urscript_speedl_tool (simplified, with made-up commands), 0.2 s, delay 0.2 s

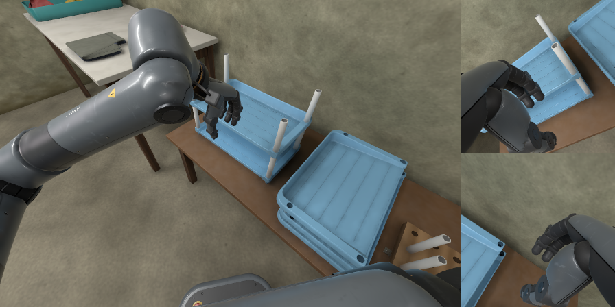R 610 333 299, 0 100 0, 71 0 71, 45, tips 16 16 123, 26 78 124, 6 78 125, -13 41 66. L -18 293 332, -1 100 -1, -60 -1 -80, 47, tips 17 -15 123, 26 -78 124, 6 -79 124, -15 -78 121. Base. Head -10 50. Camera 1226, 0 77 64, 100 0 0

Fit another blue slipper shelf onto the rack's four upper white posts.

right: speedl(in_tool([0.119, 0.106, 0.154, 0.01, 0.00, -0.08]), a=5)
right: rq_move(134)
right: set_thumb([0.000, 0.000, 0.000])
right: set_index([0.000, 0.000, 0.000])
right: set_middle([0.000, 0.000, 0.000])
right: set_ring([0.000, 0.000, 0.000])
left: speedl(in_tool([0.160, -0.057, 0.150, 0.00, 0.00, 0.00]), a=5)
left: rq_move(129)
left: set_thumb([0.000, 0.000, 0.000])
left: set_index([0.000, 0.000, 0.000])
left: set_middle([0.000, 0.000, 0.000])
left: set_ring([0.000, 0.000, 0.000])
set_base([0.000, 0.000, 0.00])
set_head([0.00, 0.00])
